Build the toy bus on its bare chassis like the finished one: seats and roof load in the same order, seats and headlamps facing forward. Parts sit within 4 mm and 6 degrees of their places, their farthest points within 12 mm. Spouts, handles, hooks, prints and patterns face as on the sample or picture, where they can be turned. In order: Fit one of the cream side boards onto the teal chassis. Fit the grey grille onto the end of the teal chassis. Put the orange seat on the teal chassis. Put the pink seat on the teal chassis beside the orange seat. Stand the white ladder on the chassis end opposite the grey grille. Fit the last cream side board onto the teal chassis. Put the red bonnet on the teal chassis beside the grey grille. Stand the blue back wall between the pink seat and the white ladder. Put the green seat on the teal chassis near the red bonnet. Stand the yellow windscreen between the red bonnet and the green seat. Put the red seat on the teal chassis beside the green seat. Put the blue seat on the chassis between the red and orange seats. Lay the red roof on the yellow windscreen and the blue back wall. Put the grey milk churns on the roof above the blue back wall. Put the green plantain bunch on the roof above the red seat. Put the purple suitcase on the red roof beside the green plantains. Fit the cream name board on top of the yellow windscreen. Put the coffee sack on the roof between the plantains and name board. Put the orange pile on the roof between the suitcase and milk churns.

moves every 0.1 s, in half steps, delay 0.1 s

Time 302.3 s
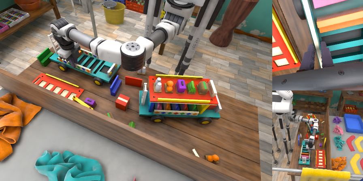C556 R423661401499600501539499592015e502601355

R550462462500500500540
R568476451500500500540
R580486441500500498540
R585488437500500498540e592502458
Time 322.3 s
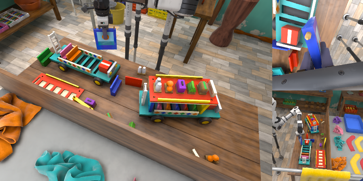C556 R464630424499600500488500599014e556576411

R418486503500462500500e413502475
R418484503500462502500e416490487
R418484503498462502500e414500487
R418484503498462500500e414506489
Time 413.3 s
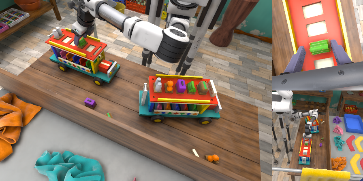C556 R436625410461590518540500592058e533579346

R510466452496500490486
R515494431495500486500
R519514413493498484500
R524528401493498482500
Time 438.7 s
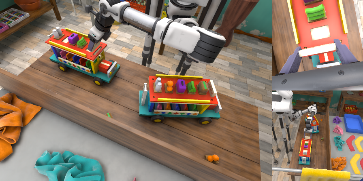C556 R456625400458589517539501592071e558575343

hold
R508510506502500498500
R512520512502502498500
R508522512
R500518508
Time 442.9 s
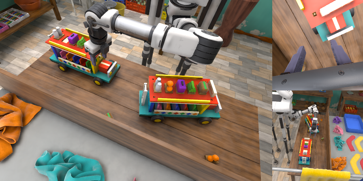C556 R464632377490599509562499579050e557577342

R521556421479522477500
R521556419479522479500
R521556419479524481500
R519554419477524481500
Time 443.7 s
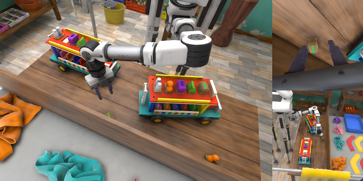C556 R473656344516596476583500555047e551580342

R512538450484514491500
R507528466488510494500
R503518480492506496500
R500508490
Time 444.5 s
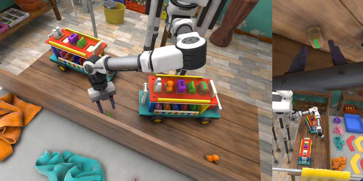C556 R476665332520590462589500545047e549582341

R503524484500500502500
R505536478
R509542478
R509542482
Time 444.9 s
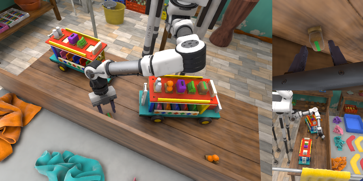C556 R476671328519590462589500545047e549584341

R507534486
R504522490
R502514494
hold
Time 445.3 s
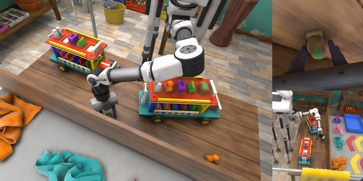C556 R478677326519590462589500545047e550588340

hold
R500500500500500500460
R500500500500500500460
R500500500500500500460
hold
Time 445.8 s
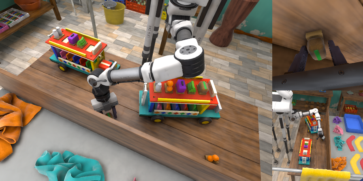C556 R478678325519590462589500545041e550589340

R500500500500500500467
hold
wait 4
R500482502
R500462504
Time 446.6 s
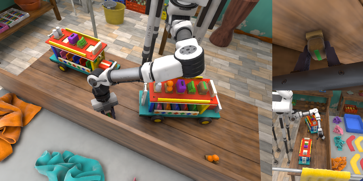C556 R478677325519591462589500545031e550589340

R493438516500504500500
R487422532500510500500
R480414551500516500500e502456512
R475414565500520500500e504482504
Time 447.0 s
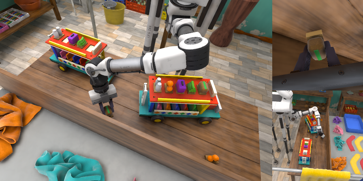C556 R476664330517590461591501541031e551582341

R473418571500524500500e496484506
R473420573500524500500e488474512
R471422577500524500500
R469424579500524500500
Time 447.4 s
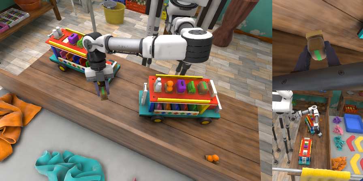C556 R470646345509590458597501524031e550576343

R467426579500526500500e470492507
R469426581500526500500e466500505
R469428581500526500500e463486513
R469428581500526500500
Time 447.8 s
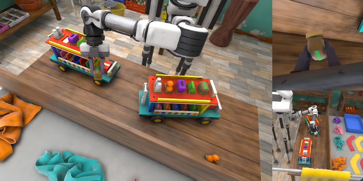C556 R464630362501590457600501506031e545572345

R467430583500526500500
R467436585500526500500
R464454593500530500500
R462476599500532500500
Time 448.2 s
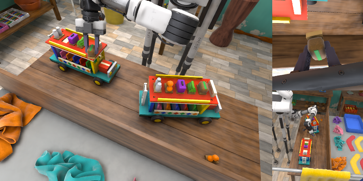C556 R457616380493590457599501486031e536566350

R462498597500530500500
R464514589500528500500
R473532567500522500500
R482544545502514500500
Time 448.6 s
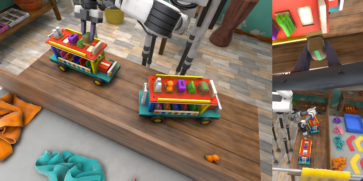C556 R450617399484590459594501465031e523563357

R491540526502508500500
R496528512
R498514504
hold
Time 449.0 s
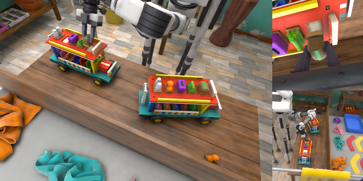C556 R448624404482590461592501461031e517566358

hold
hold
R504510504500502500500
R506520506
R504522504500500498500
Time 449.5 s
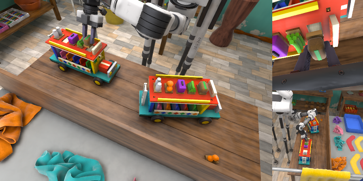C556 R448626405482590461592501460031e517567358

R500516500
R500508498
hold
hold
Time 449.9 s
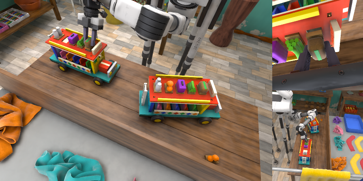C556 R448628405483590461592500460031e516568358

R500500500
hold
R500506500
R500510498
R500510498
R500508500
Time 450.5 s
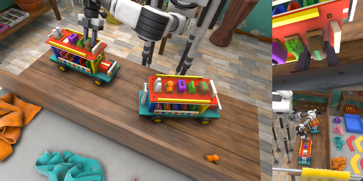C556 R449630405483590461592500460031e516569358

R500508502
R500508500
R500510500
R500512500
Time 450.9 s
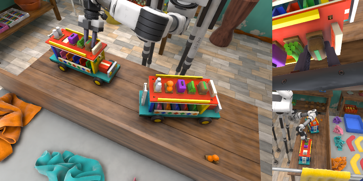C556 R448631405483590461592500460031e516569358

R500510500
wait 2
R500504500500500500510
R500500500500500500508
hold
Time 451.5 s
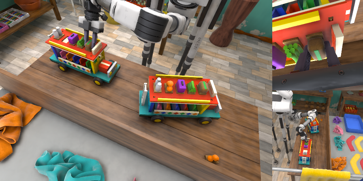C556 R448632405483590461592501460031e516570358

hold
hold
hold
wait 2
R500482500
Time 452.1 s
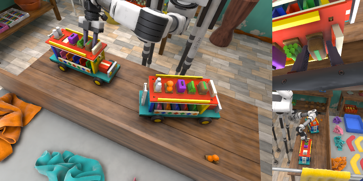C556 R448632405483590461592500460039e516570358

R502462500
R506440494500498500500
R515430487502494500500e526478497
R527438475502490498500e536484489
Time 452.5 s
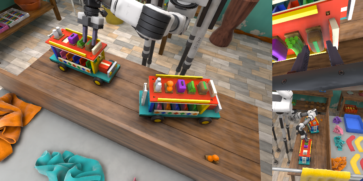C556 R449625404483590461592501461039e518566358

R543456464504484498500
R562478448504476498500
R579494435506470498500
R587504429508466498500
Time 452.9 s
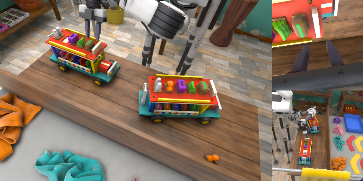C556 R458615397488592462596501471039e528564354

R589506427508466498500
R589504427506466498500
R589504429508466498500
R589504429508466498500
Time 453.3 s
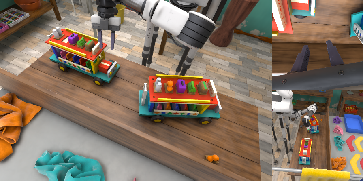C556 R476616382498594465600501495039e550566347

R589504429508466498500e606528490
R587504429506466500500e606532496
R587506429506466500500e608524508
R587506429506466500500e615498529
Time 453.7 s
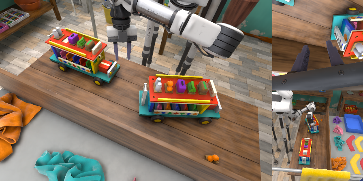C556 R495617367505596471598501520039e573572345

R589504429508466500500e611494538
R587502431508466502500
R587504429506466502500
R585504429506468502500e584496549
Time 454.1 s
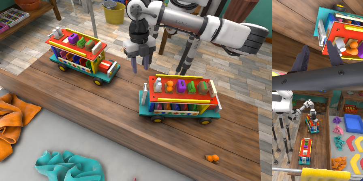C556 R513618352511597479590500544039e596574352

R585504429506468502500e580488555
R587504431504466504500
R585508429504466504500
R583518429506466504500
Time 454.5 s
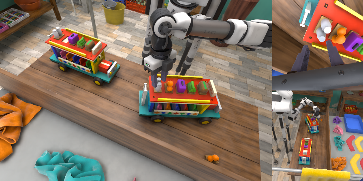C556 R531619337512598486577500564039e612575362

R581528433506468504500
R581536435504468504500e537500535
R579542435504470504500e531496533
R577546437502470504500
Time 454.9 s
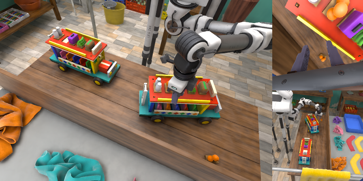C556 R548624323511599493559499580039e621579369

R572554439502470504500
R572558439502470504500
R570560441502472506500
R570562441502472506500
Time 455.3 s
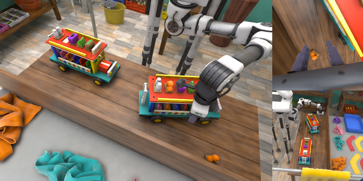C556 R564635310509600497540499592039e626584372

R568562441500472506500
R568562441500472504500
R568560441500472504500
R566558443500474504500
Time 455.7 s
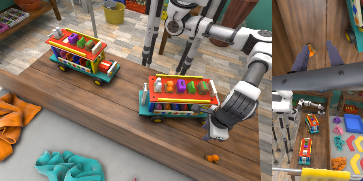C556 R579648297505600500520499598039e628592371

R562556446500474506500
R552550454500478504500
R539542464500484504500
R527530475498490502500
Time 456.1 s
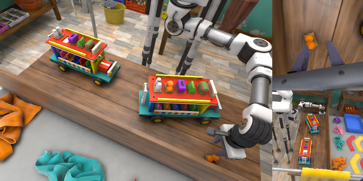C556 R592660286501600502502498600039e627600369

R517520485498492500500
R506508492
hold
R500500500
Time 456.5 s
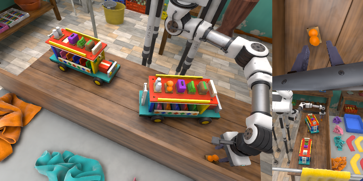C556 R596664282500600501496499600039e626602367

hold
R500502500
R494512494498500502500
R492524488
R492540490
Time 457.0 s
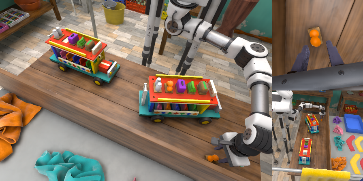C556 R596666281499600500496500600039e626603367

R496548496
R500548500
R500538500498500500500
R500526500
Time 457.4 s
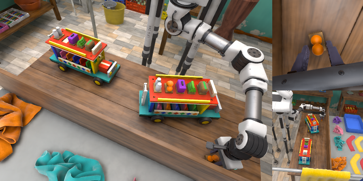C556 R595675280499600500496500600039e625608366

R500516500
R500508500
hold
hold
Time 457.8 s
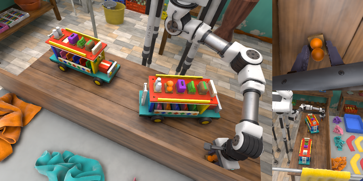C556 R595678280499600499496501600039e625610366

R500500500500500500461
hold
hold
hold
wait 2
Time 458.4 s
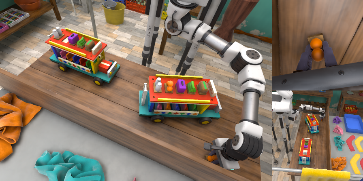C556 R595678280499600499496501600023e625610366

hold
hold
R500482500
R496462504
R483438513500496500500
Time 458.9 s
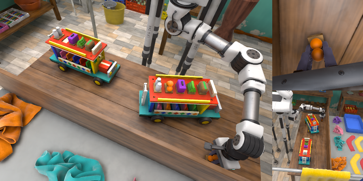C556 R595676280499600499496501600023e625609366

R469426525500494500500
R453420536500492500500
R438424548502488500500
R432424551500486502500
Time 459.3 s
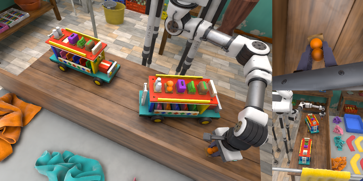C556 R587661286499600499491501600023e627601368

R430426553500488502500
R430424553502488500500
R430426553502488500500
R430426551500488500500e492462502
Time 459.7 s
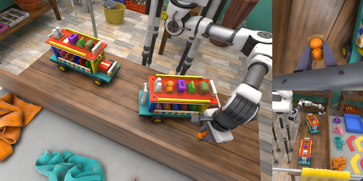C556 R572645298499600499482501598023e627592371

R432426551500488500500
R430424551502488502500
R430426553502486502500
R428430555500486500500
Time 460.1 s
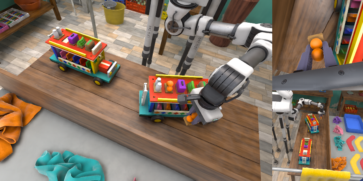C556 R558629309499600499473500596023e625583371

R426434557500486500500
R422444559500486500500
R418454561502486502500
R413464565502486502500
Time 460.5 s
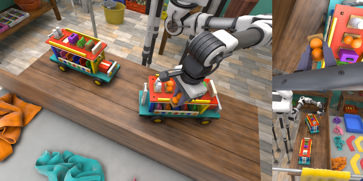C556 R542617321500600499463501593023e619573369

R411470567500486500500e457488468
R409482566500484500500e451494462
R407492568500484502500e446500458
R407498568500484500500e440500458
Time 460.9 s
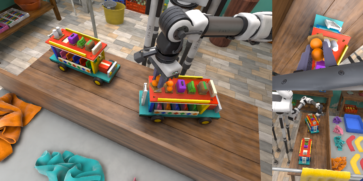C556 R523611335499600499453500588023e610569364

R409500568500484500500e433494461
R409500568500484502500e426500459
R407498568500484502500e418502459
R407500568502484502500e408510458
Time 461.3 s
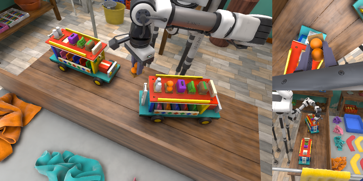C556 R504611350499600499443500582023e596568355

R409500568502482500500e403496470
R409500568500482500500e399498474
R407500570500484502500e393500480
R407500570500484502500e392498488
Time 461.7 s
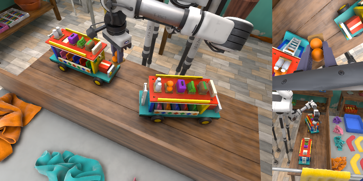C556 R485611364500600499433500575023e576567348

R409500568500484502500e388508492
R409500568500484500500e388504502
R407500568500484500500e389496514
R407498568500484502500e387508518
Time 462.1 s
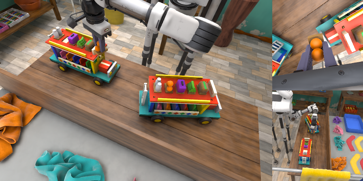C556 R465611379500600500425500566023e552568346

R409500570500484502500e389512524
R409502568500484502500e395500536
R409500568500484502500
R409500568500484502500
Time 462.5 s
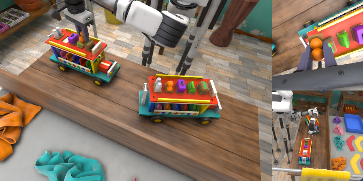C556 R446611394500600500418500557023e528569352

R407500568500484502500
R407500568500484502500
R411504567500484502500
R424518557500486502500
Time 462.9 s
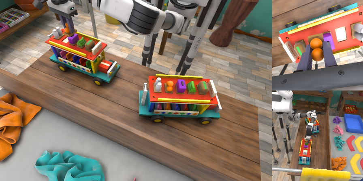C556 R427611408500600500412500547023e508567364

R436534546500488500500
R455548530500492500500
R471554521500496502500
R486546511500498502500
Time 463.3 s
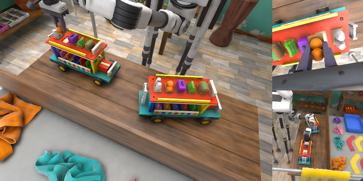C556 R415619417500600500408500540023e495571375

R494530504
R498514502
R500506500
hold
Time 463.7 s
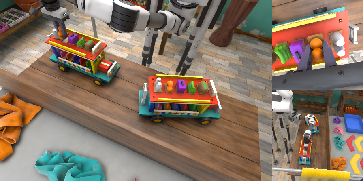C556 R413625418499600500408499539023e493574375

hold
R504506506498500502500
R507512514496500502500
R507518514494500502500
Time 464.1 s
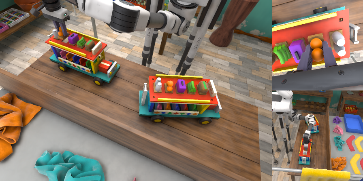C556 R414626419499600499408499539023e493574375

R506520510
R502518504
R502514500
R500506500
